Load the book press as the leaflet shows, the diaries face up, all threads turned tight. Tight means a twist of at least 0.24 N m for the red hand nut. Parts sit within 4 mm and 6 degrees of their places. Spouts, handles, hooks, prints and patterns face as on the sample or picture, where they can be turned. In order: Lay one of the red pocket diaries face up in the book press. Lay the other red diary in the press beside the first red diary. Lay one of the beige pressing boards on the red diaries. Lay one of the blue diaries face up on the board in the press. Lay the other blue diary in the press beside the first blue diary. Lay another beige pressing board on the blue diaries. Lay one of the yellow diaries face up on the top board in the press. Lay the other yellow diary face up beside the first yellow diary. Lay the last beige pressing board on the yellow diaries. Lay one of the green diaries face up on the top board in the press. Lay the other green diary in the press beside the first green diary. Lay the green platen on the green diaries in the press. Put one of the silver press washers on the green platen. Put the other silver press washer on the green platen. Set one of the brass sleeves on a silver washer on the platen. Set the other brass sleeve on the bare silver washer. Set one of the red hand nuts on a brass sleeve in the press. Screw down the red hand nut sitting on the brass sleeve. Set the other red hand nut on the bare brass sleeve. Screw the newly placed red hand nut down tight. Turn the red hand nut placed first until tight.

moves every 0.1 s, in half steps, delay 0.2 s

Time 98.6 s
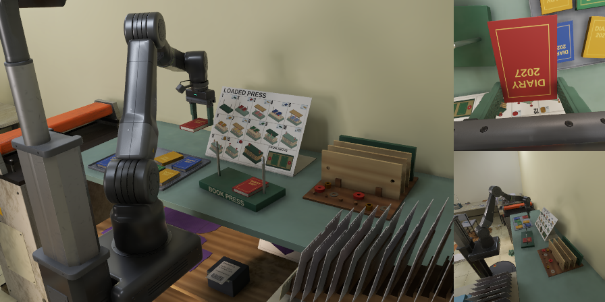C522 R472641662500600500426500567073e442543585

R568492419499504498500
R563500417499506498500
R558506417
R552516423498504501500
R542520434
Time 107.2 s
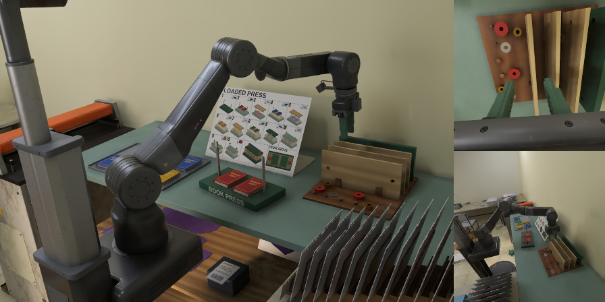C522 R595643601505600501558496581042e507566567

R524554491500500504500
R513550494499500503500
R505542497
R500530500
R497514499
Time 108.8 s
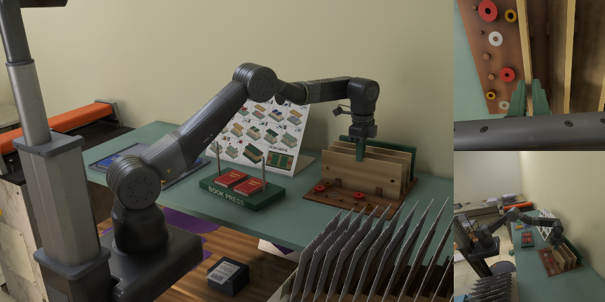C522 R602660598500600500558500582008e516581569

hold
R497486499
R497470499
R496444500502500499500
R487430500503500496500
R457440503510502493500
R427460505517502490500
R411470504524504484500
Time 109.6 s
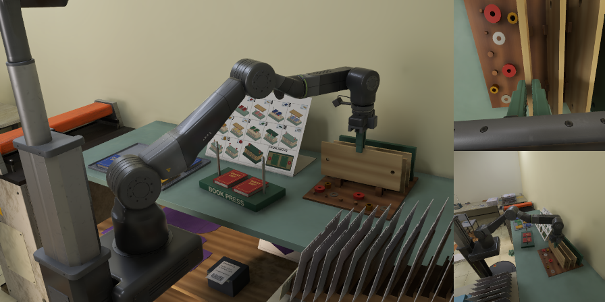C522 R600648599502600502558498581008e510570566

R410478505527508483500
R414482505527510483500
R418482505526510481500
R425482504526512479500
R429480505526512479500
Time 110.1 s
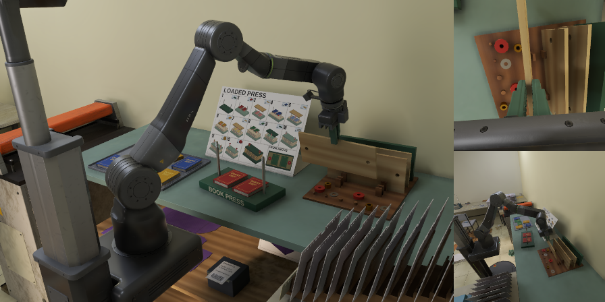C522 R577642600518595525560469574008e486543556

R432482505526512479500
R433482503527512476500
R433480503527512476500
R435480502525512477500
R435480504525510477500
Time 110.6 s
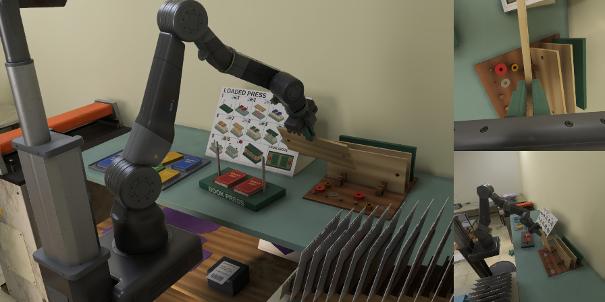C522 R559638602542580543558440555008e466530547

R433480503525510477500
R430478502524510476500
R428476501523510474500
R424474503525508473500
R419476502525504473500
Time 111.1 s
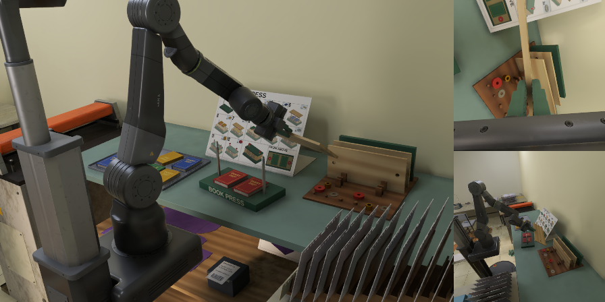C522 R540633602562557554547418533008e452526542

R413474503524502471500
R409474503522500472500
R404474503521496470500
R402472504519494469500
R409474503516490473500
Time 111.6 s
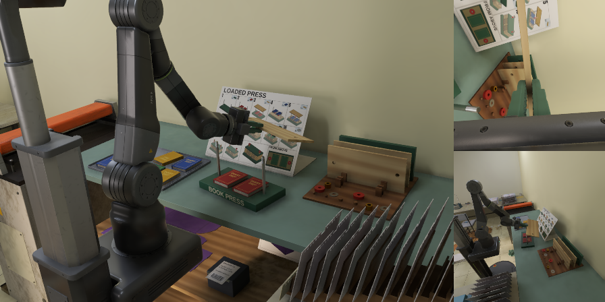C522 R519627603575529560526404513008e445525543

R419478502513488476500
R440484504509490482500
R461490503506492489500
R483494501
hold
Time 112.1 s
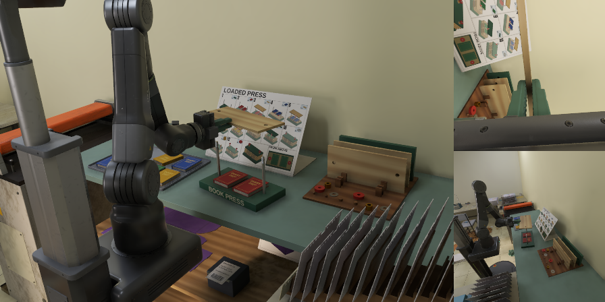C522 R495621603573502569502400501008e438527555

R500498500
R500500500501500497500
hold
hold
hold
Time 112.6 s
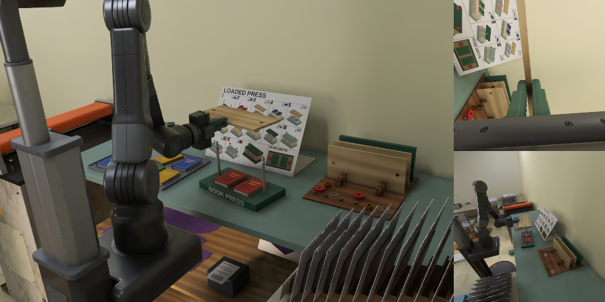C522 R494621603572500570500400500008e438528557

hold
R502498499
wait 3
R501502497e499504498
R501514497e499516498
R500530500e499532498
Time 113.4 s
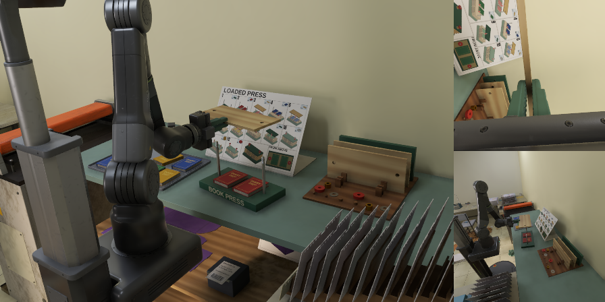C522 R494621603572500570500400500008e438528557

R500544500e501544506
R499552498e503552521
R499550498e502550519
R500546500e502546508
R502542499e501544502
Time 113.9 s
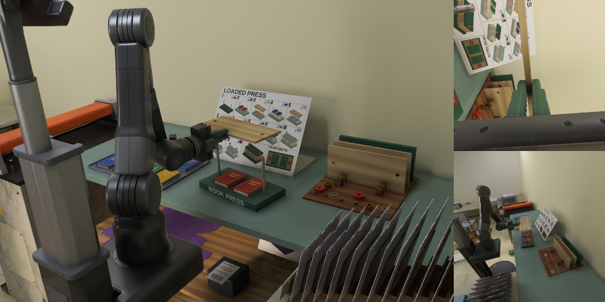C522 R494633603572500570500400500008e438540560

R501538497e499540494
R499528498e495532471
R499514498e495516476
Re499504494
hold
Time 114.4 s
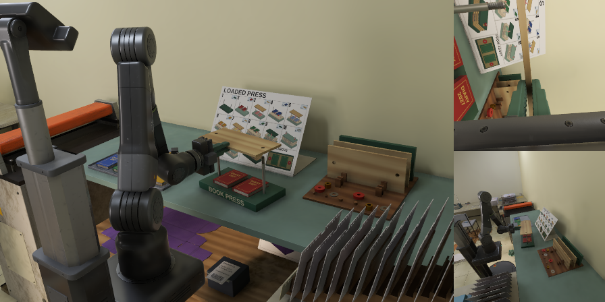C522 R494642603572500570500400500008e438550556

hold
hold
hold
R499502498
R499506498
R499508498
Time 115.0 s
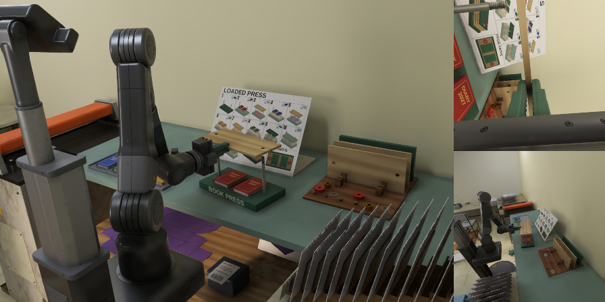C522 R494642603572500570500400500008e438550556

R499508498
R499508498
R499510498
R499510498
R499508498
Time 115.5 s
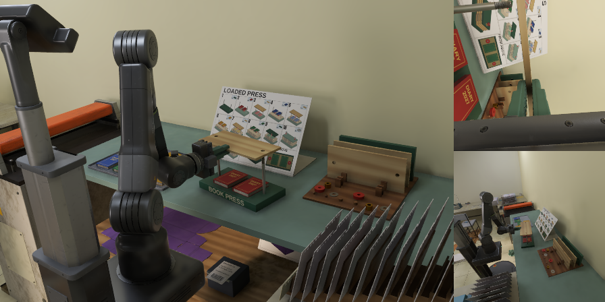C522 R494645603572500570500400500008e439552563

R499510498
R499510498
R499510498
R499510498
hold
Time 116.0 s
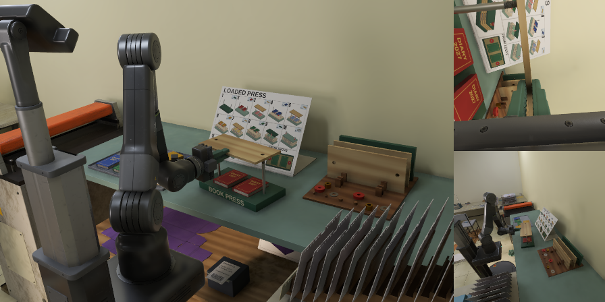C522 R493648603572500570500400500008e439555569

hold
R501502497
R501512497
R500524500
R500544500
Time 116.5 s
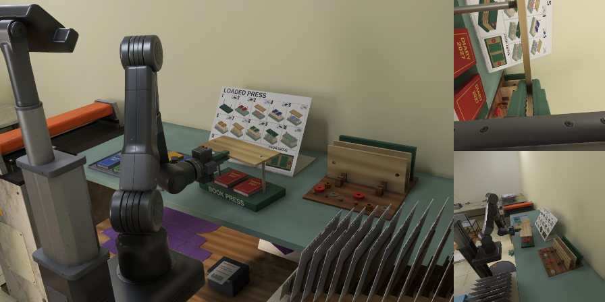C522 R493650603572500570500400500008e440558575

R500558500
R500566500
R499558498
R501546497500500500500
R501534497498502501500
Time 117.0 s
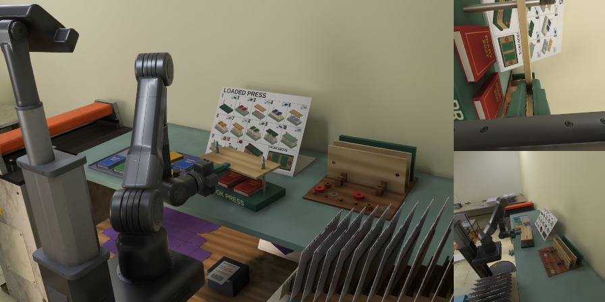C522 R493664603572500570500400500008e444581603

R501530497497502504500
R499530498497500504500
R499526498495500504500
R499522498495500504517
R498512496
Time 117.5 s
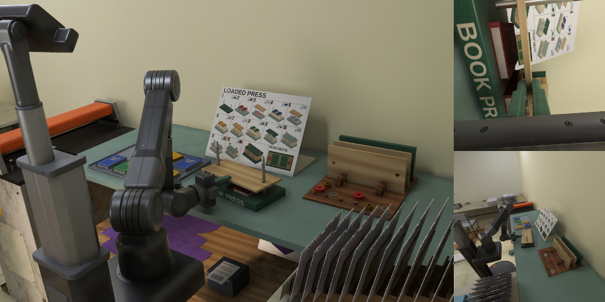C522 R493673603572503569502400502008e445591610

R501504497
hold
hold
hold
hold
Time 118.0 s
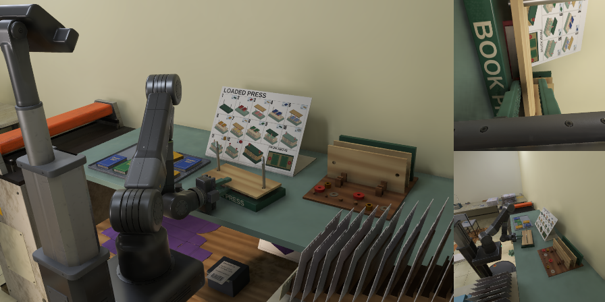C522 R493676603572506569504400505025e446593612

hold
R491498491497500504500
R483498483493498508500
R469496481487496510500
R454492486485494511540
R441486510490486516540
R433480536497476521540
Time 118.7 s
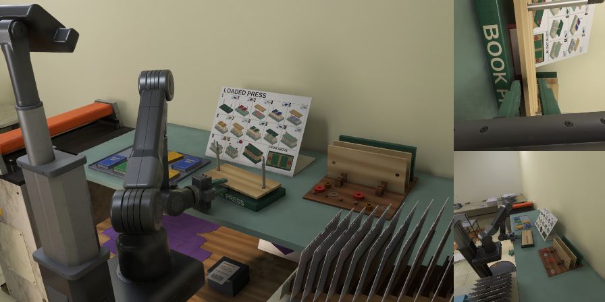C522 R488676600570515570510401512025e440589609

R430480548499472522540
R425482553497470521535
R424484554494470520500
R424486554493470519500
R424490554491468518500
